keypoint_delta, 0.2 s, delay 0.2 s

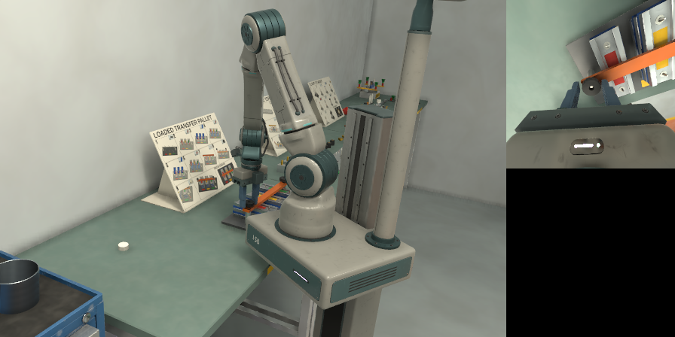R 25 598 1379, 0 100 -1, 73 0 68, 42. Base. Camera 691, 2 33 94, 100 -7 0

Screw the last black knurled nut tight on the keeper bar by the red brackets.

R500500500552499479450500519 B500500500
